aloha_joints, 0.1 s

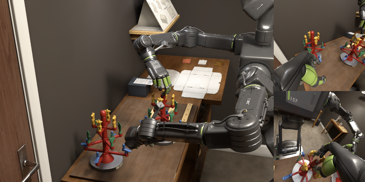R joints 91 14 -83 74 128 -91 -71, 415 18 256, -10 -5 -99, -72 70 4, 33, tips 14 23 124, 23 70 125, 6 71 125, -10 42 59, -22 40 53. L joints 43 88 -56 103 131 -45 -12, 414 335 181, -17 -58 -80, -96 28 0, 27, tips 15 -18 125, 15 -76 125, 7 -43 74, -10 -41 66, -22 -39 60. Torso joints 447. Base. Camera 82 1457 926, 27 -87 -42, -96 -29 -3
[0.749, 1.542, -0.973, 1.791, 2.279, -0.785, -0.214, 0.28, 0.015, -0.018, 0.125, 0.015, -0.076, 0.125, 0.007, -0.043, 0.074, -0.010, -0.041, 0.066, -0.022, -0.039, 0.060, 1.582, 0.248, -1.453, 1.287, 2.232, -1.595, -1.245, 0.34, 0.014, 0.023, 0.124, 0.023, 0.070, 0.125, 0.006, 0.071, 0.125, -0.010, 0.042, 0.059, -0.022, 0.040, 0.053, 0.447, 0.000, 0.000, 0.000]

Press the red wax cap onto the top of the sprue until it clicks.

[0.762, 1.515, -0.975, 1.988, 1.963, -0.640, 0.171, 0.28, 0.015, -0.017, 0.125, 0.015, -0.076, 0.125, 0.006, -0.044, 0.074, -0.010, -0.041, 0.066, -0.021, -0.039, 0.059, 1.596, 0.396, -1.440, 1.398, 2.246, -1.539, -1.054, 0.35, 0.015, 0.023, 0.124, 0.023, 0.071, 0.125, 0.006, 0.072, 0.125, -0.010, 0.041, 0.064, -0.021, 0.039, 0.057, 0.447, 0.000, 0.000, 0.000]
